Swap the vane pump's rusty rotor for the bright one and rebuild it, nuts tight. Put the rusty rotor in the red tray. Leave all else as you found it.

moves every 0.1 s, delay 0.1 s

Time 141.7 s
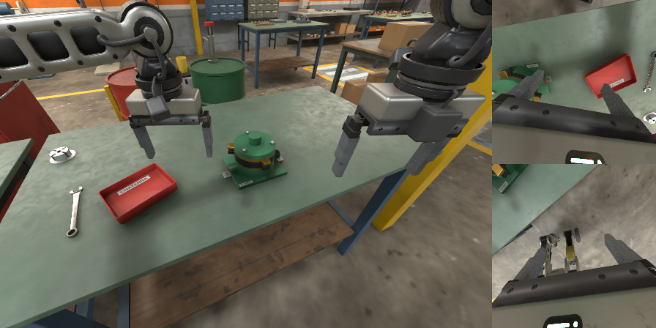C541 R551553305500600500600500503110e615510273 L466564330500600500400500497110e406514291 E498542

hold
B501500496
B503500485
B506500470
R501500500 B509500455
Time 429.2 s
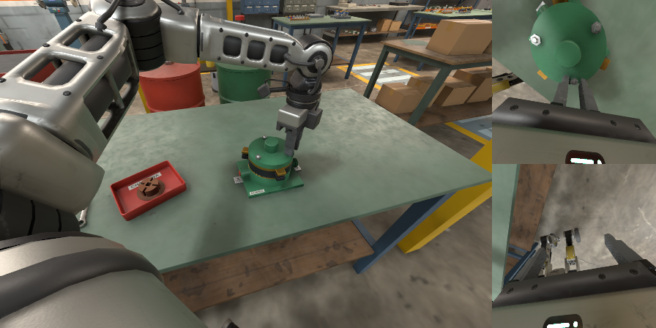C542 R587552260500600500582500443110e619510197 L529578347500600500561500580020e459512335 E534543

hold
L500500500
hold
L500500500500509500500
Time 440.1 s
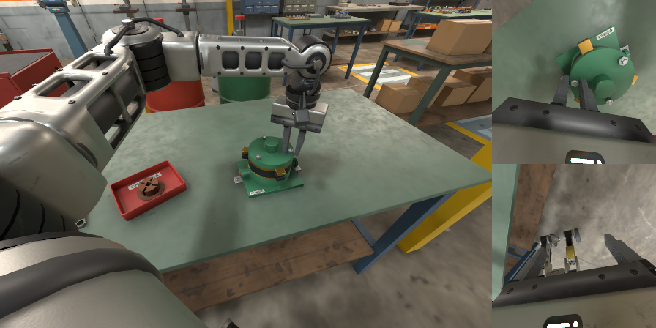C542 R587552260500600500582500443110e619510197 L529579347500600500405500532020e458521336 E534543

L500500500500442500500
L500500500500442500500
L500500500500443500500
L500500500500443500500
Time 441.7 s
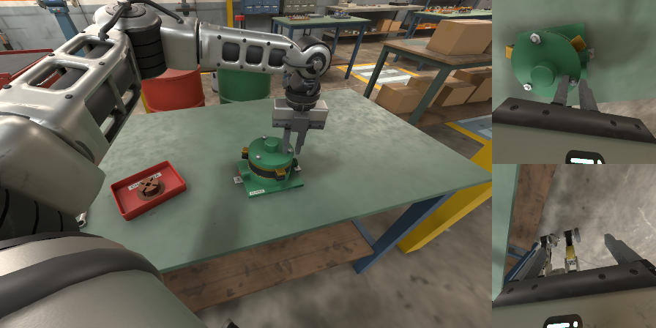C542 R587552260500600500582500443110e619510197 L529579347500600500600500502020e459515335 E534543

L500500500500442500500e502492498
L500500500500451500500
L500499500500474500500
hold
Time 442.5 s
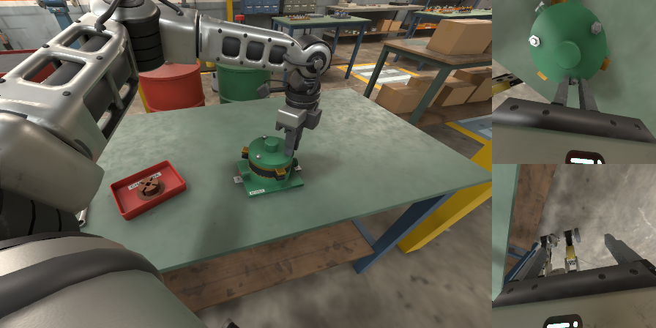C542 R587552260500600500582500443110e619509197 L529579347500600500561500579012e459512335 E534543

hold
L500500500500502500500
L500500500500520500500
L500500500500543500500
L500500500500554500500
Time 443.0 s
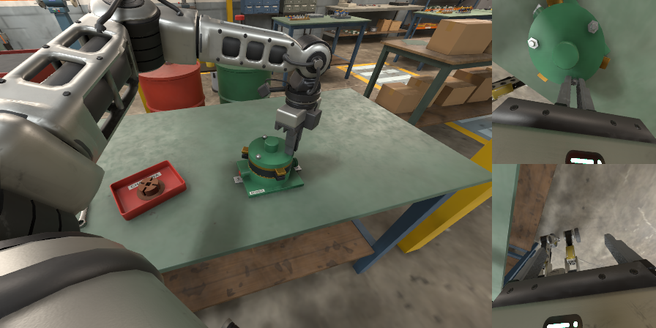C542 R587552260500600500582500443110e619509197 L529579347500600500571500571012e459513335 E534543

L501501500500557500500
L501501500500557500500
L501501501500557500500e501503501
L501500501500557499500
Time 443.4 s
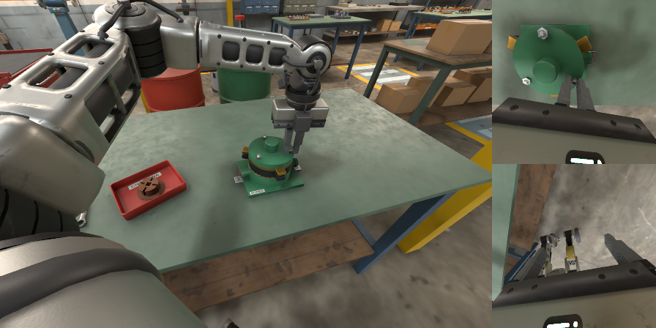C542 R587552260500600500582500443110e619509197 L529579347500600500600500494012e459516335 E534543

L502500501500557499500
L502500500500557499500
L502500500500558499500
L503500500500558499500e500501500
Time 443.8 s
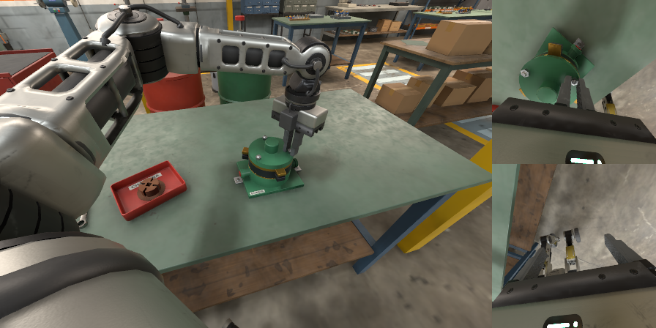C542 R587553260500600500582500443110e619510197 L529579347499600500560500420012e458518336 E534543

L503500500500557499500
L503500499500557499500
L503500499500558499500
L503500499500558499500
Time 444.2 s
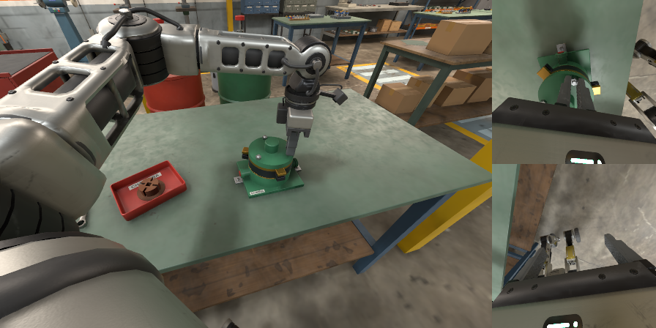C542 R587552260500600500582500443110e619510197 L529579347499600500477500403012e458519336 E534543

L503500498500557499500
L503500498499557500500
L503501498499558500500e502501500
L502500498499558499500
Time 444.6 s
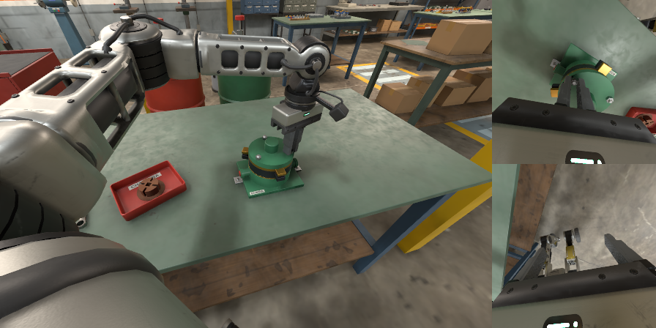C543 R587552260500600500582500443110e619510197 L529579348499600500411500455012e458521336 E534543

L502500497499558499500
L502500497500557500500
L501500497500557500500
L501500498499558500500e501500500
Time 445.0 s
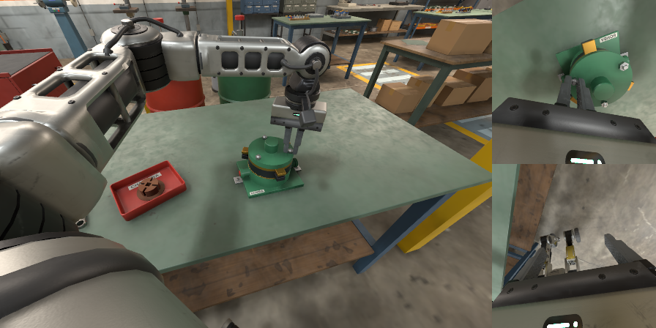C543 R587552260500600500582500443110e619510197 L529579348500600501408500539012e458522336 E534543

L501500498499556500500
L501500498500538500500
L500500498500515500500
hold
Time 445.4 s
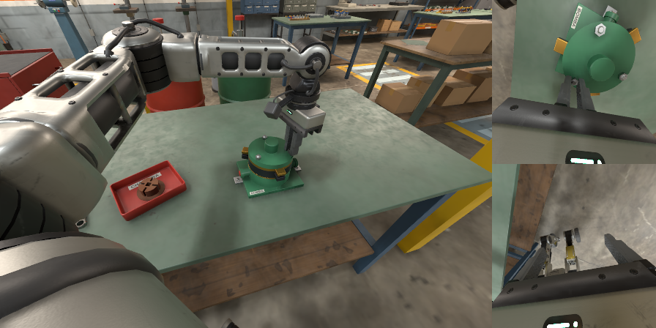C543 R587552260500600500582500443110e619510197 L529579348500600500460500592012e458522336 E534543

hold
L500500498500500500510
L500500498500500500508
hold
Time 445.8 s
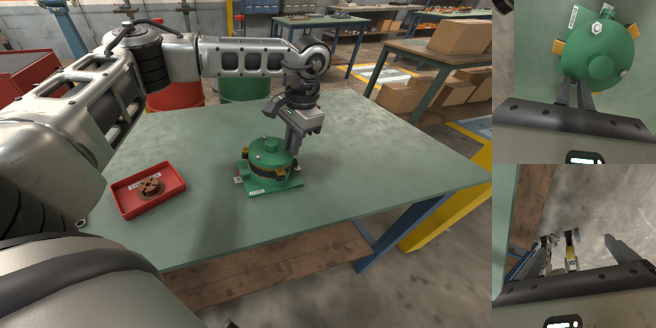C543 R587552260500600500582500443110e619510197 L529579347500600500463500593023e458522336 E534543

hold
L500500501500491500500
L500500500500468500500
L500500500499450500500
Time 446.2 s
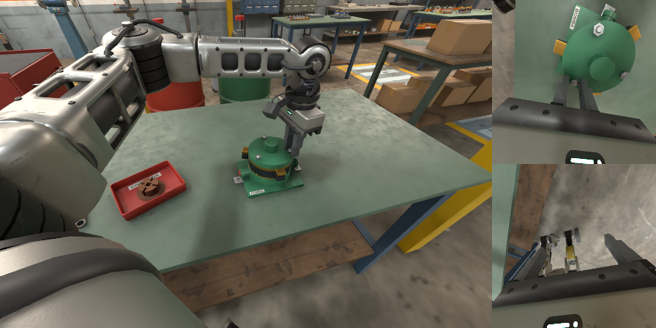C542 R587552260500600500582500443110e619510197 L529579347500600500458500591020e458522336 E534543

L500500500499444500500
L500500500500443500500e500494499
L500500500500443500500
L500500500500443500500
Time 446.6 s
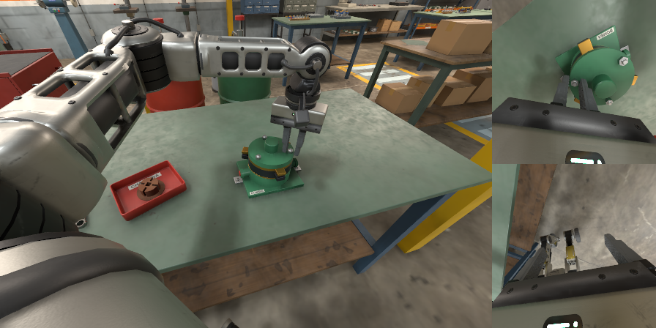C542 R587552260500600500582500443110e619509197 L529579347500600500405500532020e458521336 E534543

L500501500500442500500
L500500500500442500500
L500500500500443500500
L500500500500443500500
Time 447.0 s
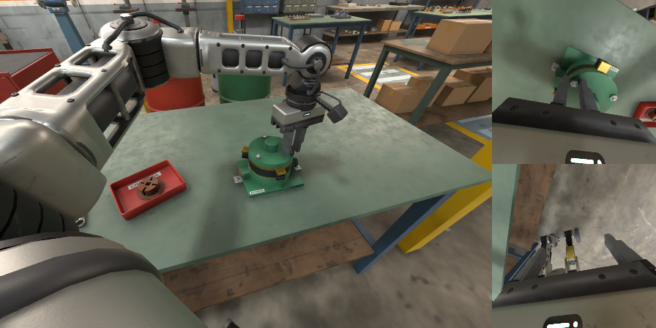C542 R587552260500600500582500443110e619509197 L529579347500600500415500448020e458520336 E534543

L500500500500443500500e499493499
L500500500500443499500
L500500500500443499500
L500500500500442500500
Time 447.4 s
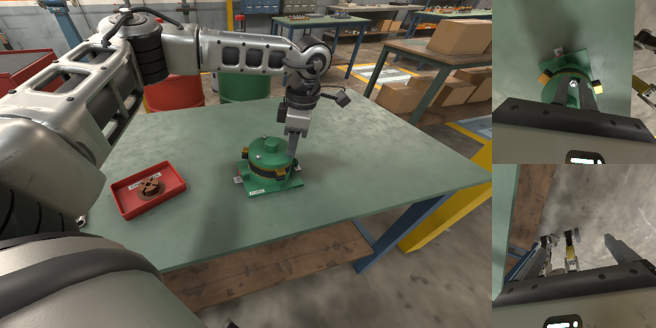C542 R587552260500600500582500443110e619510197 L529579347500600500485500401020e458518336 E534543

L500500500500442500500
L500500500500443500500
L500500500500443500500e501494499
L500500500500443500500
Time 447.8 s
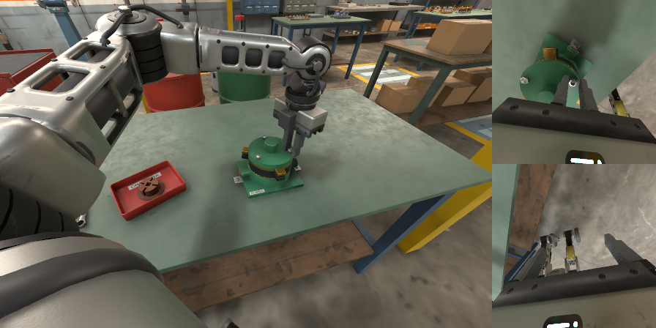C542 R587552260500600500582500443110e619510197 L529579347500600500566500425020e458518336 E534543

L500500500500443500500
L500500500500443500500
L500500500500443500500
L500500500500442500500e501492498
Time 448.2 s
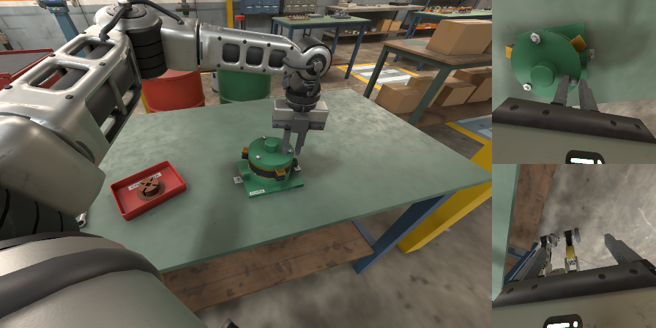C542 R587553260500600500582500443110e619510197 L529579347500600500600500502020e459516335 E534543

L500499500500442499500
L500499500500452500500
L500500500500474500500
hold
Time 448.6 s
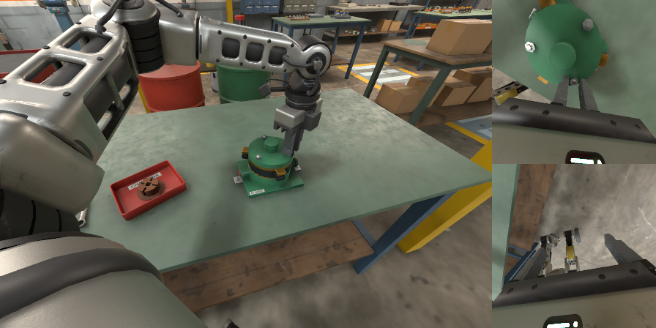C542 R587552260500600500582500443110e619510197 L529579347500600500566500575020e459513335 E534543

hold
L500500500500500500480
hold
hold
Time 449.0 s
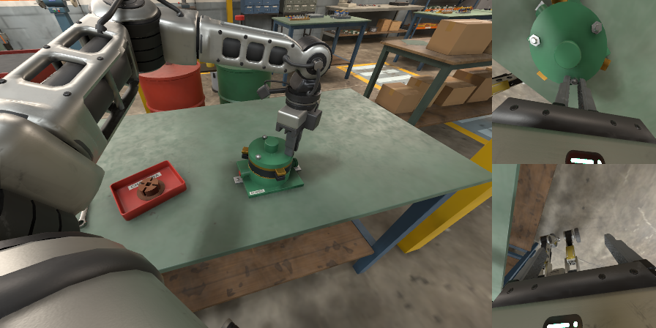C542 R587552260500600500582500443110e619510197 L529579347500600500561500579012e459513335 E534543

hold
L500500500500502500500
L500500500500520500500
L500501500500542500500
L500501500500553500500
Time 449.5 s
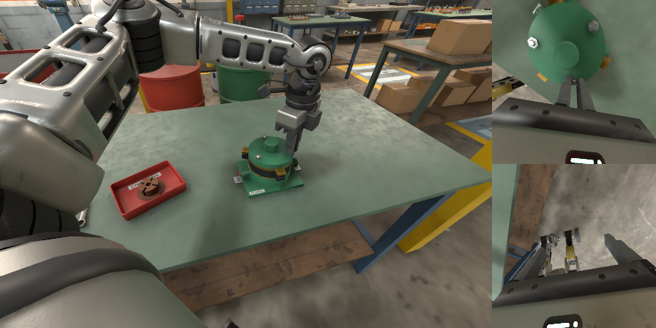C542 R587552260500600500582500443110e619510197 L529579347500600500571500571012e459513335 E534543

L500501501500556500500
L501501501500556500500
L501501501500556500500
L501501501500556500500e500501500
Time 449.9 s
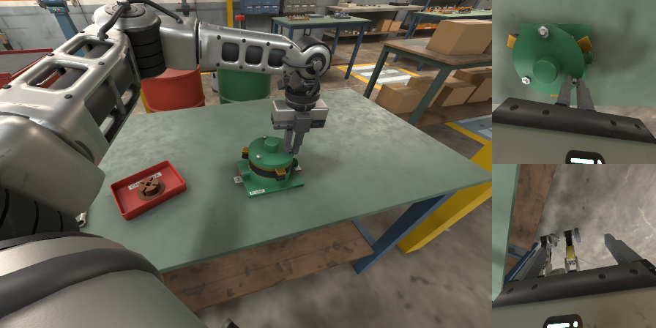C542 R587552260500600500582500443110e619510197 L529579347500600500600500496012e458516336 E534543

L502501501500556500500
L502500501500556499500
L503501501500557499500
L503501500500557499500
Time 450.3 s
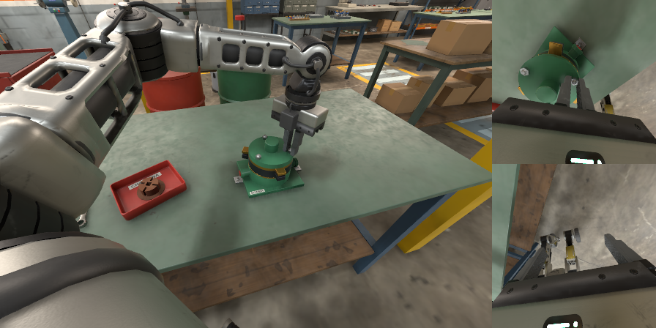C542 R587552260500600500582500443110e619509197 L529579347499600500563500422012e458517336 E534543

L503501500500556499500
L503501500500556499500
L504501499500557499500e500500500
L504501499500557499500
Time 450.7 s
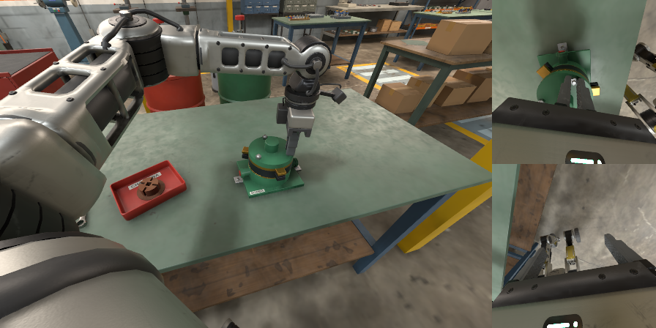C542 R587552260500600500582500443110e619509197 L529579348499600500482500402012e458519336 E534543

L503501498499556499500
L503501498499556499500
L503501497499557500500
L503501497499557500500
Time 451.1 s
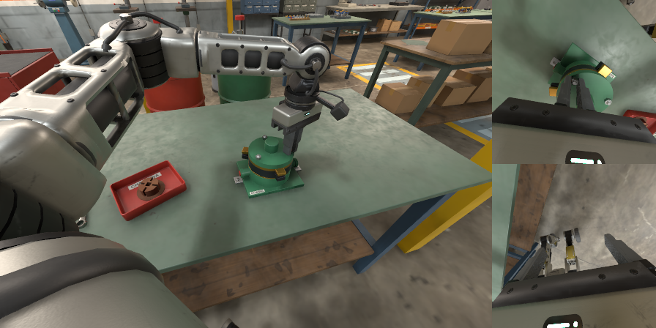C543 R587552260500600500582500443110e619510197 L529579348500600501414500449012e458520336 E534543

L502501497499555500500
L502501497499537500500
L501500497499515500500
hold
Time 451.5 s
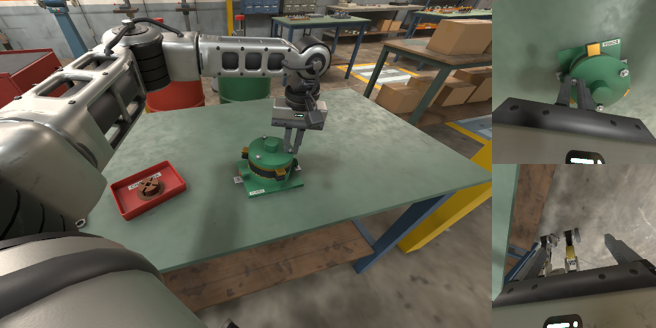C542 R587552260500600500582500443110e619510197 L529579348500600500402499519013e458522336 E534543

hold
L501500498500501499510
L501500498500501499508
hold
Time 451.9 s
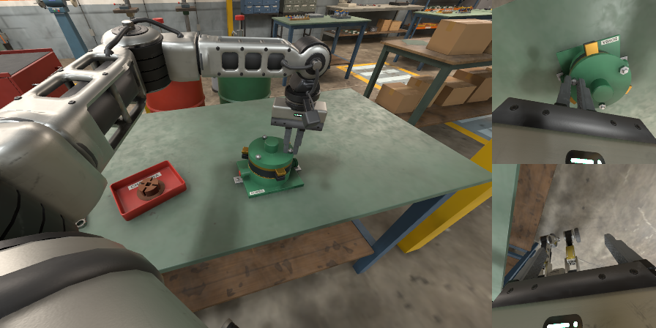C543 R587552260500600500582500443110e619510197 L529579348500600501403500523013e458522336 E534543

L501501498499500500500
hold
hold
L501500499
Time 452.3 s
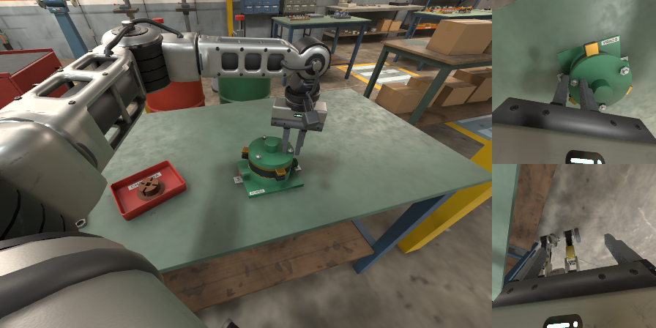C542 R587552260500600500582500443110e619510197 L529579347500600500403500523021e458522336 E534543

hold
L500497500
L500490500e500492499
L499482500
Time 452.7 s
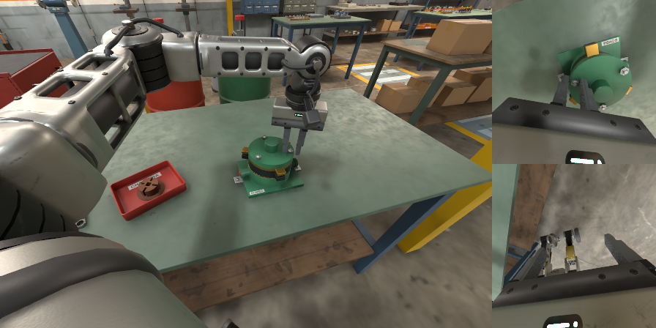C542 R587552260500600500582500443110e619510197 L529578347500600500403500523021e458522336 E534543

L496477499
L488479498500499500509
L475488496500497500500
L463495495500495500500
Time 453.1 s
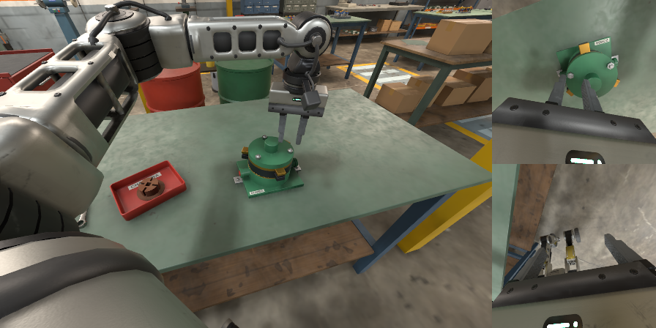C542 R587552260500600500582500443110e619510197 L525570347500600500402500522030e455517336 E534543

L454498494500494500500
L450500492500493501500
L449503492499493501500
L450506492499494500500
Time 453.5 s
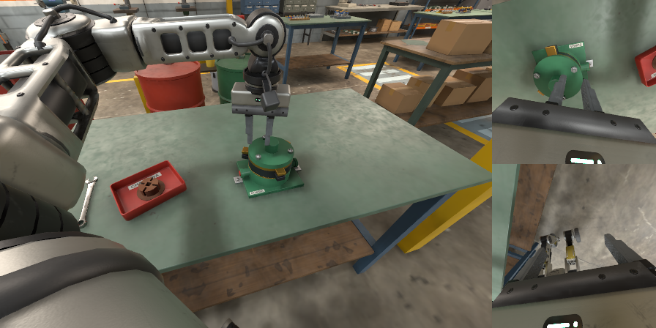C542 R587552260500600500582500443110e619510197 L505569344500600501401500512030e436518333 E534543

L450509492500494500500
L450510493500494501500
L450511493499494501500
L450512492499493500500
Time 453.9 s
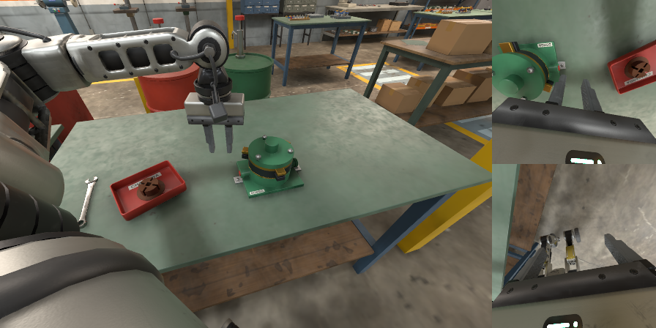C542 R587552260500600500582500443110e619510197 L483573340500600500400500503030e415523325 E534543

L450512492500493500500
L451511492500494501500
L451511493500494501500
L450511493500494500500
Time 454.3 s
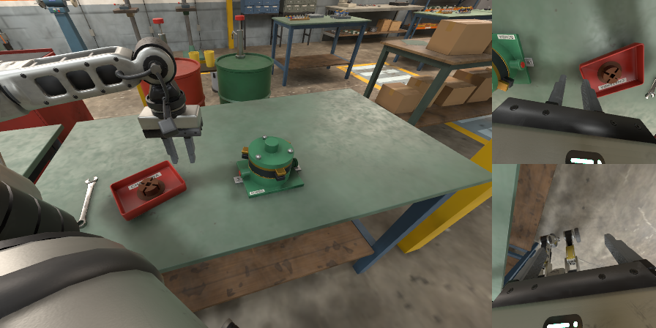C542 R587552260500600500582500443110e619510197 L461578337500600500400500493030e397529309 E534543

L450511493500494500500e475514453
L450511492500493501500e480515454
L451511492500493501500e484513454
L450511492500494501500e489511456
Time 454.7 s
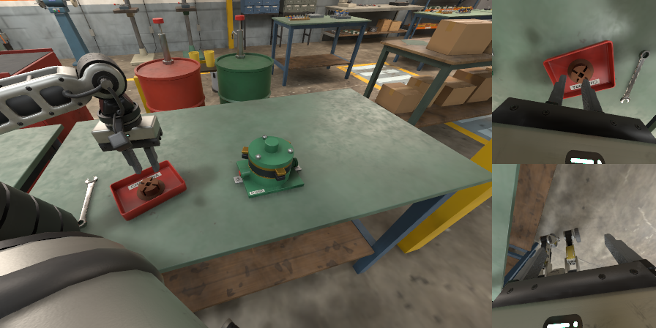C542 R587552260500600500582500443110e619509197 L438583334500600500402500483030e386535288 E534543

L450511493500494500500
L451512493500494500500
L451511493500493501500
L452512493500494501500e499503470
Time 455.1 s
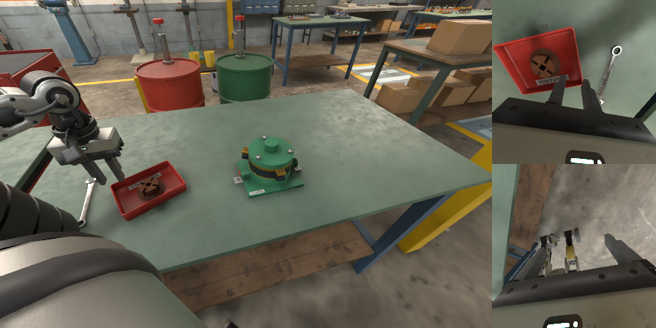C542 R587553260500600500582500443110e619510197 L416589330501600500404501474030e382539269 E534543

L457515493500495500500e501506476
L465517495500495500500e501505482
L478516497e501502491
L488513498500499501500e501502496
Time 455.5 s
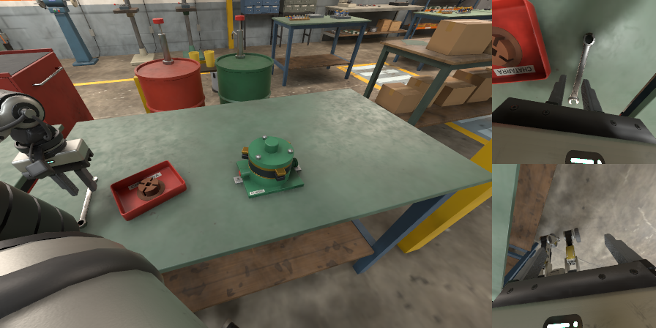C542 R587552260500600500582500443110e619510197 L399595328501600500406501466030e382540258 E534543

hold
L499502500
hold
hold
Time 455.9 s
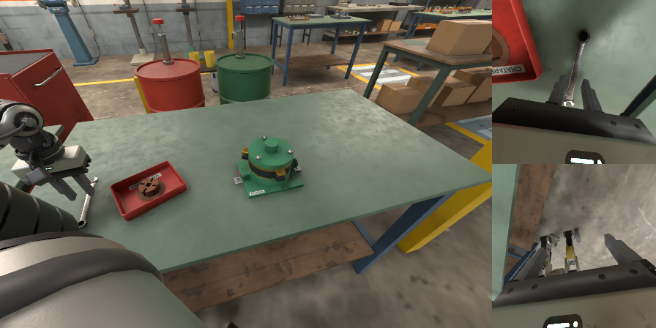C542 R587553260500600500582500443110e619510197 L397598328500600500406500466030e382541257 E534543

L500505501499498500500
L500511501499497500500
L500513501
L500511500
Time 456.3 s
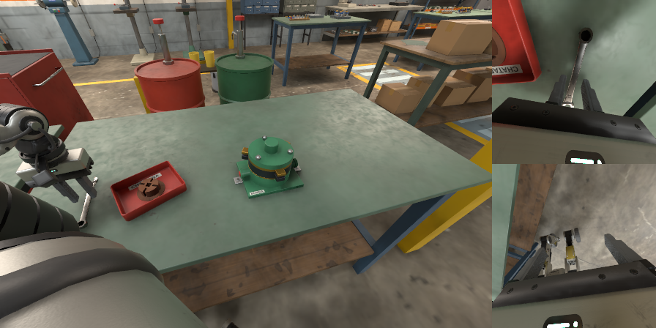C542 R587553260500600500582500443110e619510197 L397601328500600499407500463030e382541258 E534543

L500507500
hold
L500500500
hold
L500500500500500500470
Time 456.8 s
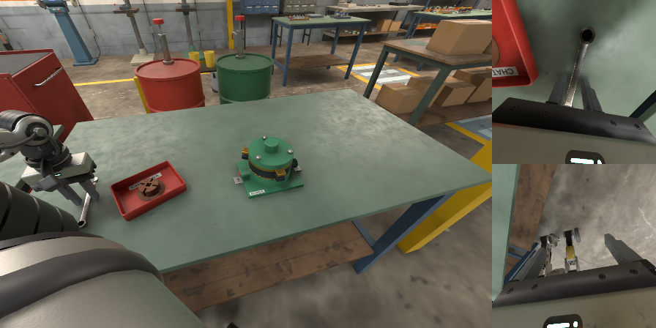C542 R587553260500600500582500443110e619510197 L397604328500600499407500463030e382541258 E534543

L500500500
hold
hold
L500498500
L500491500
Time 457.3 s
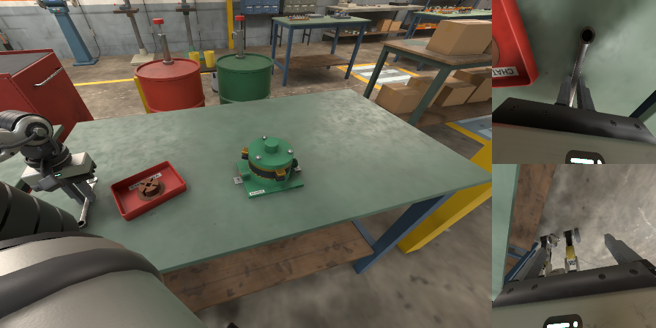C542 R587553260500600500582500443110e619510197 L397604328500600499407500463013e382541258 E534543

L501482500500499500500e500501499
L503474500500497500500
L508470501500494500500
L521475502500485501500
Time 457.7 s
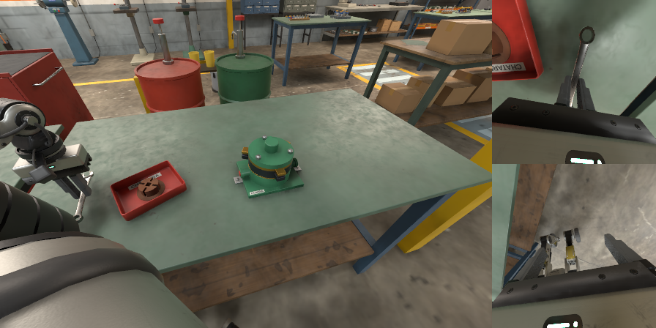C542 R587552260500600500582500443110e619510197 L398596328500600500408500461013e382541258 E534543

L535483503501475501500e500500516
L545486504501467501500e500502522
L550486504501463501500e501501530
L552487504501462501500e502496536
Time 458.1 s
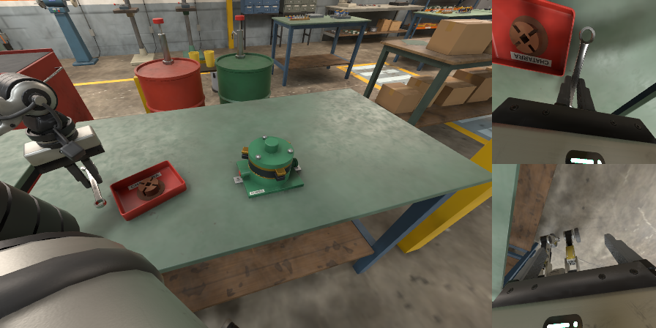C542 R587552260500600500582500443110e619510197 L411587329498600500427499432013e382540264 E534543

L552487504501461501500e505493542
L552487503500461501500e508491546
L552487504501461500500e515490550
L552487504501461501500
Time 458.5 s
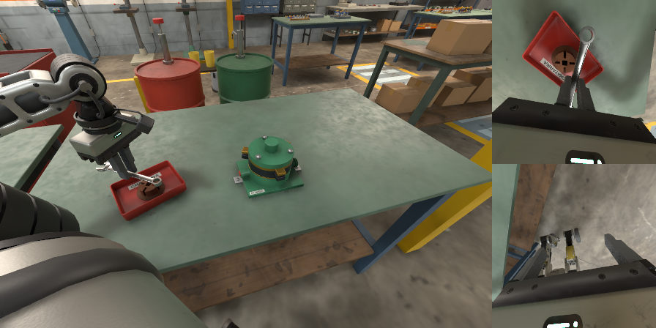C542 R587552260500600500582500443110e619510197 L435581331495600500476499403013e384537283 E534543

L552487503500461501500
L552487503499460501500
L553487503499460500500
L553488503500461500500
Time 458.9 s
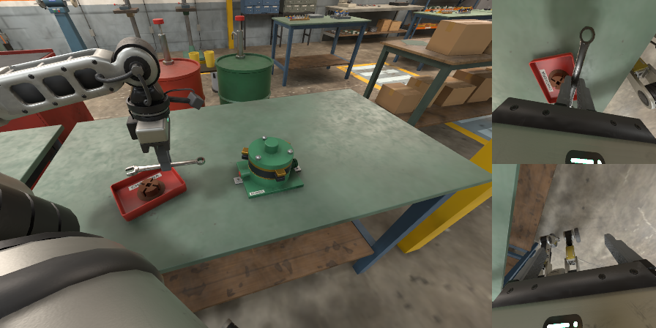C542 R587553260500600500582500443110e619510197 L458576332494600497534499406013e395530306 E534543

L552488503500461501500
L552487503499461501500
L553488503499461501500
L553491504499461501500
